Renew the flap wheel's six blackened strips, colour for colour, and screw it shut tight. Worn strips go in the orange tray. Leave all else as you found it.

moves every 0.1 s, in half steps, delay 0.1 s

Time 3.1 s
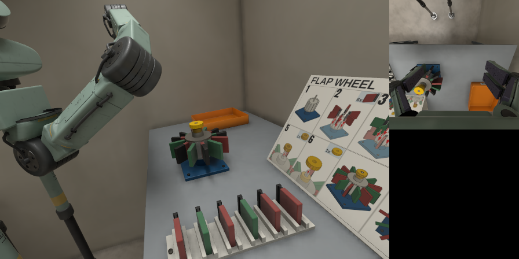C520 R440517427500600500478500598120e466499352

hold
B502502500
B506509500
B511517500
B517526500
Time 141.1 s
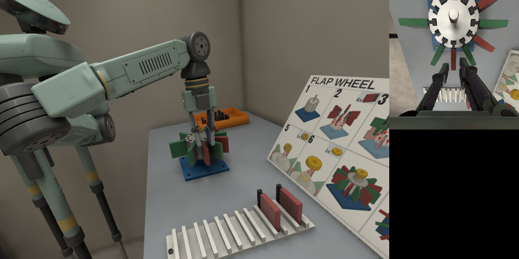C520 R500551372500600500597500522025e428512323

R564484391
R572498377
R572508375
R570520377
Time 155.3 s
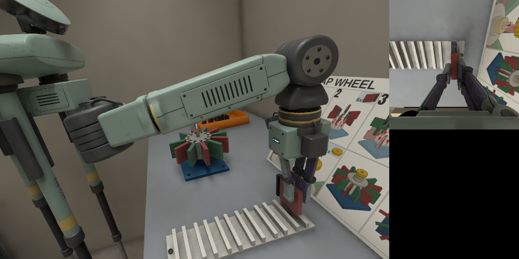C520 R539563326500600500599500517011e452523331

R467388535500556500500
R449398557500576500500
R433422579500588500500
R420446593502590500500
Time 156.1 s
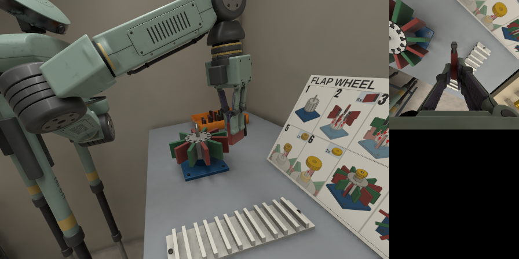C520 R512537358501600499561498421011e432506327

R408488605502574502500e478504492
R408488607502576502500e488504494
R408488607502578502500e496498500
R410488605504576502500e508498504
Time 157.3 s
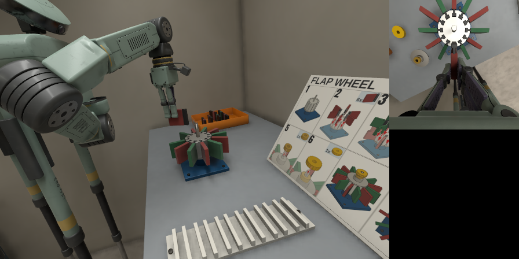C520 R475539401500600499470499405011e432506327

R500536500
R500530500
R500516500
hold
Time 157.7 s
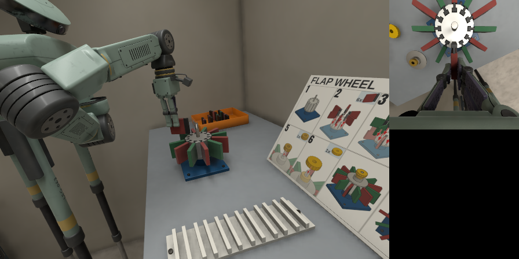C520 R475545401500600500470500405011e431507326

R500500500
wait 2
R496502502
R494504502500502500500
R494506502
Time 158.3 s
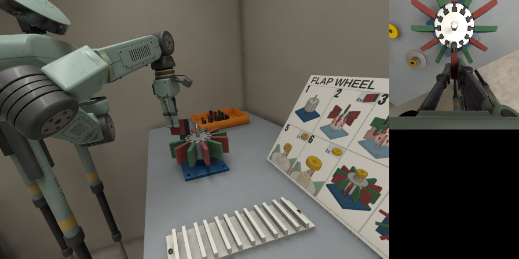C520 R474546401500600500470500405011e430507326

R498508500
R500510500
R500508500
R500508500
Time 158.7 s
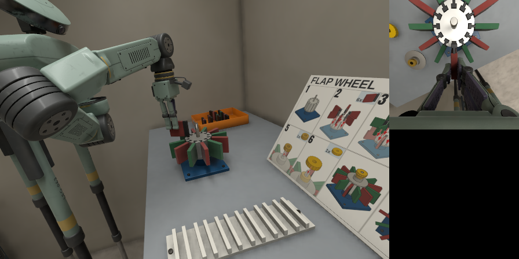C520 R474548402500600500469500405011e430508326

R500510500
R500512500
R500512500
R500512500
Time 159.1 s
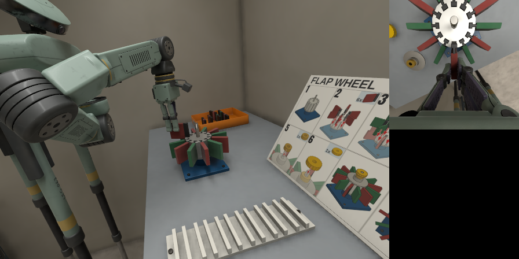C520 R474550402500600500469500405011e430509325

R500512500
R500510500
R500510500
R500510500
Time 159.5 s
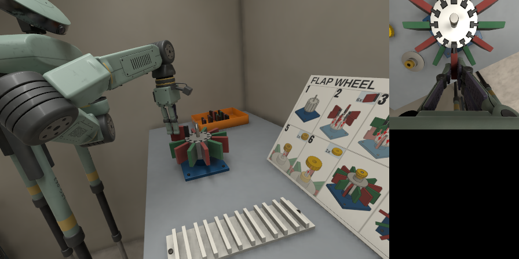C520 R474552402500600500469500405011e430510325

R500512500
R500512500
R500512500
R500512500
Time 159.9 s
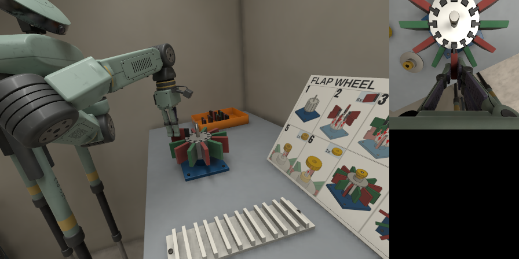C520 R474554402500600500469500405011e430511324

R500510500
R500510500
R500510500
R500512500
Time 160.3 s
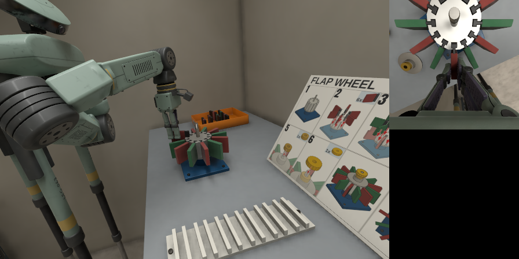C520 R474557402500600500469500405011e431512324

R500512500
R500512500
R500510500
R500510500
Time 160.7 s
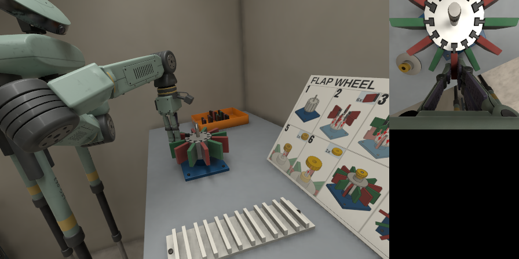C520 R474559402500600500469500405011e431513324

R500510500
R500512500
R500510500500500500511
R500506500
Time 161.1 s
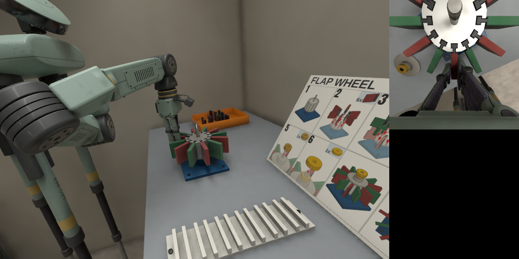C520 R474562402500600500469500405011e431514323

hold
hold
hold
hold
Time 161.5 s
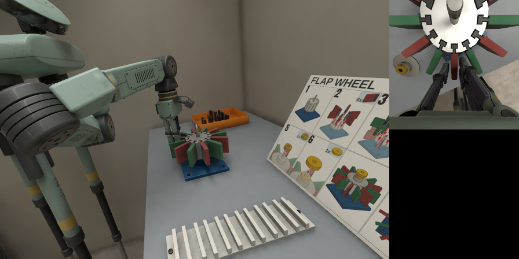C520 R474562402500600500469500405022e431514323

R500492500
R500480500
R500462500
R500450504502500500534
R502448520
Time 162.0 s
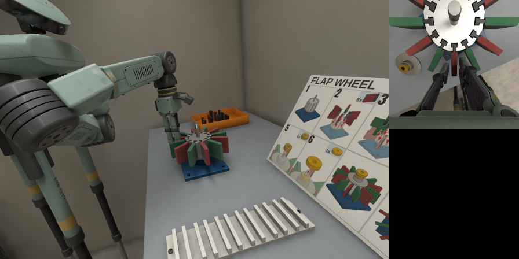C520 R474556402500600500469500405022e430511324

R505454542500500500500
R509472576e569464547
R510492606e605480562
R512510622e627500576
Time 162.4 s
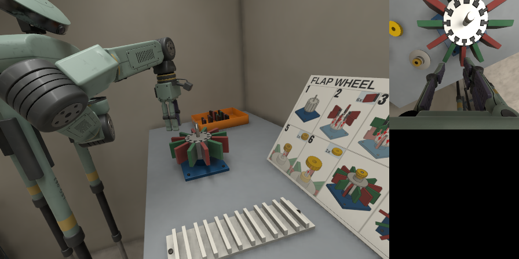C520 R475548413500600500469500405050e443504333

R512524622e625510586
R510546612e615528584
R508568598e593530576
R507584568e559528551
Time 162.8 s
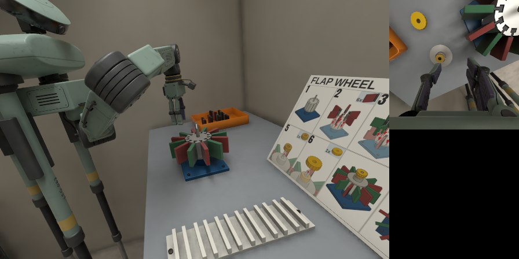C520 R477555437500600499469499405056e467508351

R505588540e536528529
R502570518
R500546506
R500522500
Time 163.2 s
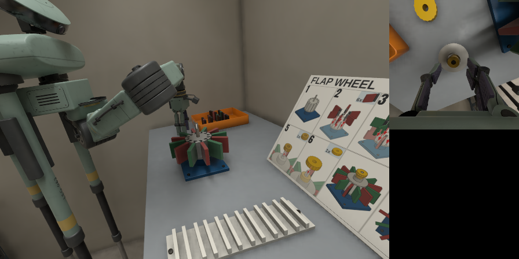C520 R478571445500600499469499405056e473512356

hold
hold
hold
R500516500
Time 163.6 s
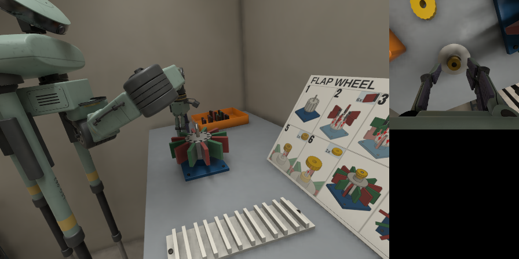C520 R478573445500600500469500405056e473512355

R500534500
R500544500
R500540500
R498524500
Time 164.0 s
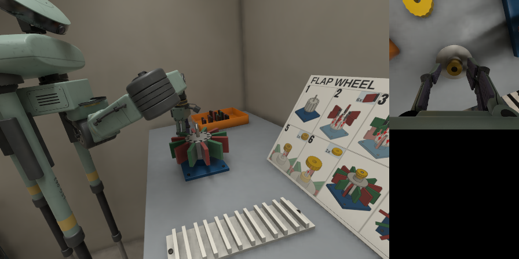C520 R478580445500600500469500405056e474515355

R500508498
hold
R500500500500500500470
hold
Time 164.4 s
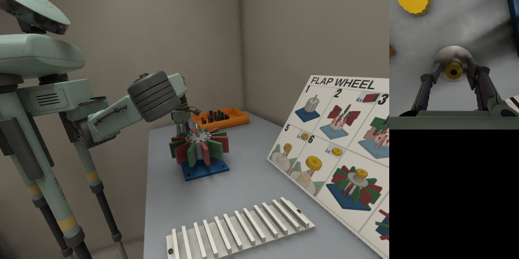C520 R478581445500600500469500405055e474516355

hold
hold
hold
hold
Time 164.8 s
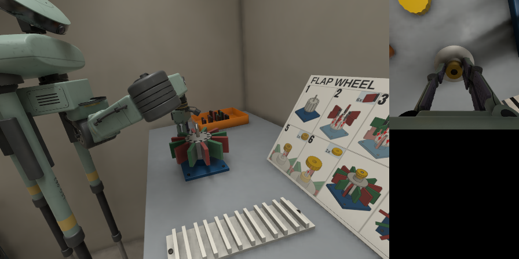C520 R478581445500600500469500405038e474516355

hold
hold
hold
hold
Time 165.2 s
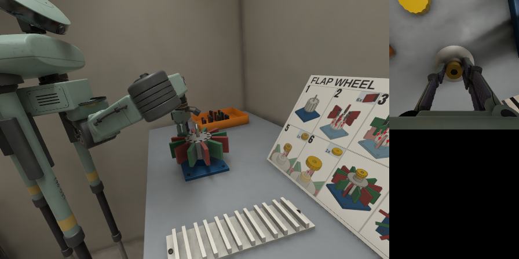C520 R478581445500600500469500405037e474516355

R500486500
R500470500
R502444498
R502422492
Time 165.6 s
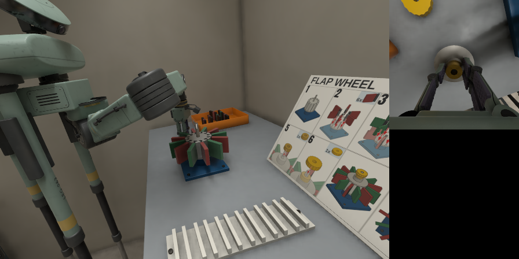C520 R478576445500600500469500405037e473513355

R506402478e474474482
R513392460e466478471
R519394438
R525404420
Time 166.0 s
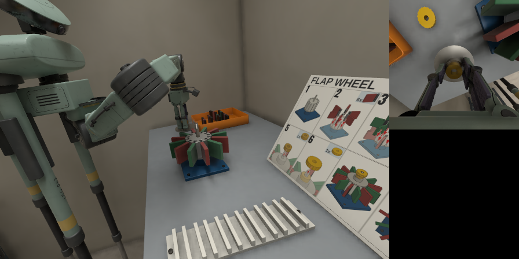C520 R480555438500600500469500405037e466508349

R532416401
R534434393
R536444385
R534452387e431494451
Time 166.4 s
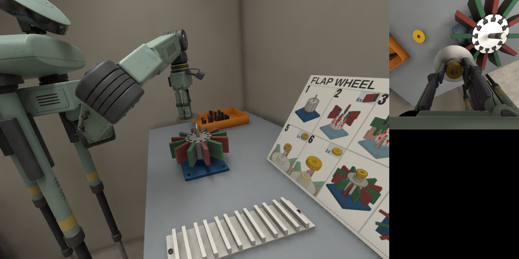C520 R487540416500600501469501405037e454510338

R532464397e437492459
R525476414e444488471
R521496436e452488479
R515508456e466494485
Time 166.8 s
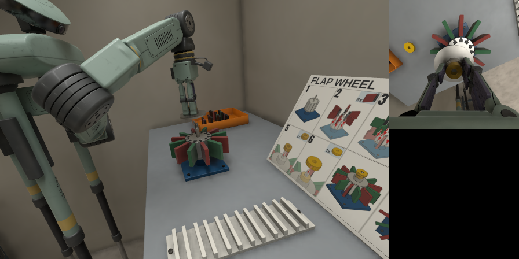C520 R493536398500600500469500405037e442508331

R508514478e484504490
R504514492e494506494
R500508500
hold
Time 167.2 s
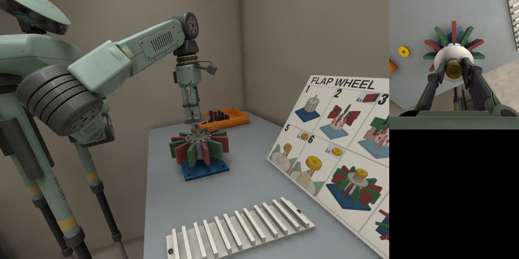C520 R494539395500600500469500405037e440509329

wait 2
R500498500
R500502500
R498506500
R498508500
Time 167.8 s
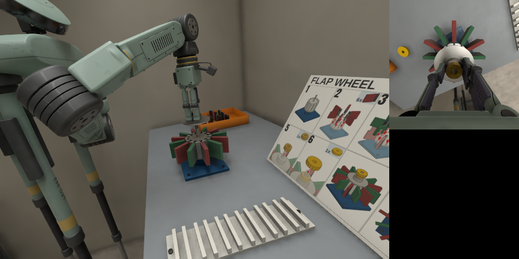C520 R493540395500600500469500405037e440509329

R500508500
R500508500
R500508500
R500508500
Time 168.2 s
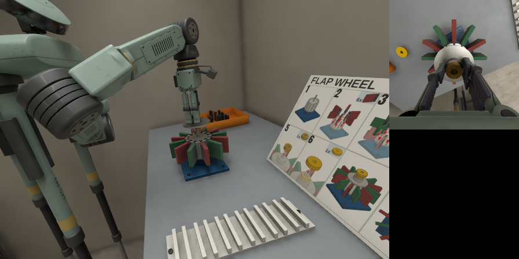C520 R493542395500600500469500405037e440510329

R500508500
R500508500
R500508500
R498508500
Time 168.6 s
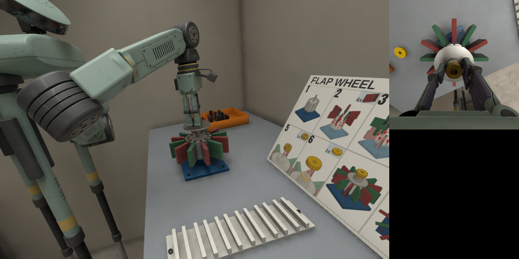C520 R494544395500600500469500405037e440511328

R498508500
R500508500
R500508500
R500510500
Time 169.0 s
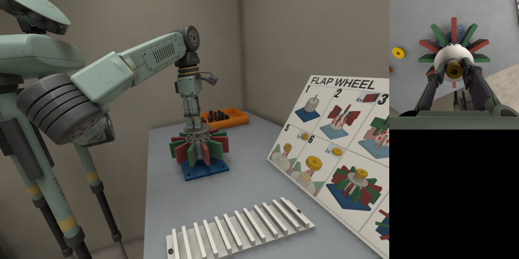C520 R494547395500600500469500405037e440512328

R500508500
R500508500
R500508500
R500508500
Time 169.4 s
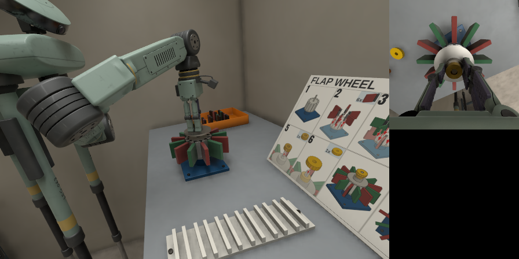C520 R494549395500600500469500405037e440513327

R500508500
R500508500
R500508500
R500508500
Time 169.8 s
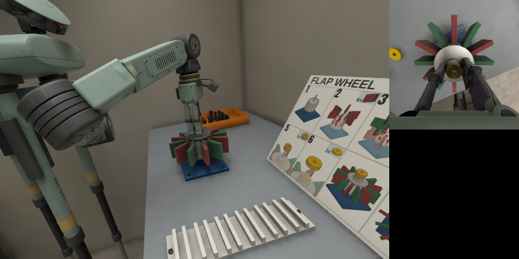C520 R494551395500600500469500405037e440514327

R500508500
R500508500
R500508500500500500517
hold
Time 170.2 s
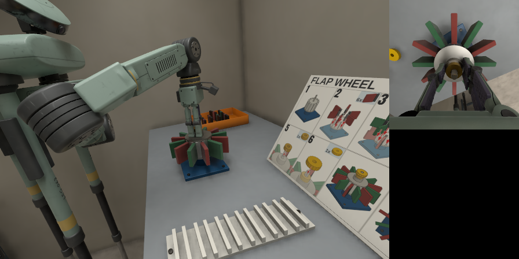C520 R494553395500600500469500405037e440515326

hold
R498502500
hold
hold
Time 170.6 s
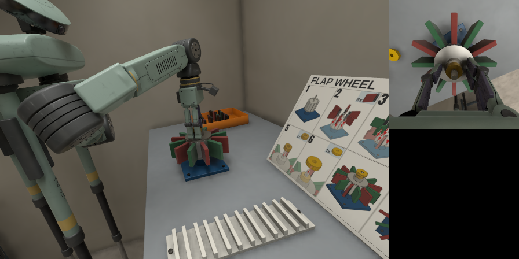C520 R493554395500600500469500405054e440516326

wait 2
R500486500
R500468500
R500444500
R502430504500498500510
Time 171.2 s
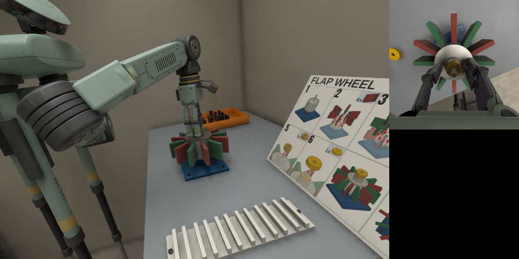C520 R493549395500600500469500405054e440512327

R506436518500492500500
R511456538500480500500
R521484562500458500500
R527504582500434500500
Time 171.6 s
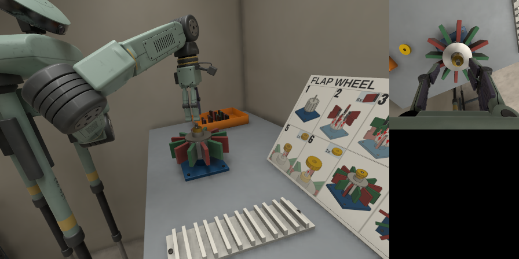C520 R495538401500600500479500402064e447508334

R530520595500418500500
R532528603500408500500e583508563
R534534611500402500500e583508573
R536540611500404498500
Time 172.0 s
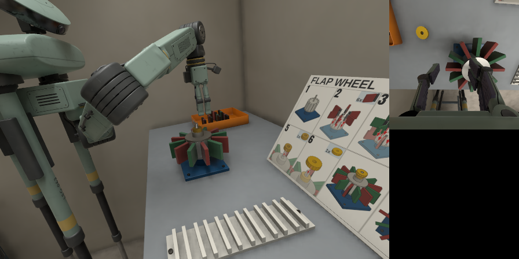C520 R502542421499600500539500408064e465510347

R534554607502404498500e577536577
R532570599502402500500e559524571
R527584582502404498500e547534555
R519590562502410498500
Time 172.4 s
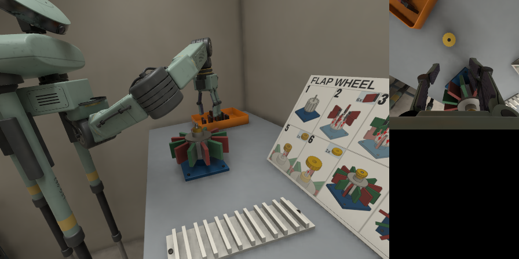C520 R509554442499600499589501455064e479516362

R511592540502424498500
R510584522500442498500
R504566508500466498500
R502544504502484500500
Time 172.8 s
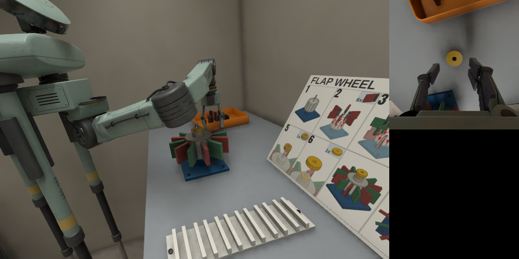C520 R511572450500600499600500504064e484527366

R500522500
hold
hold
hold
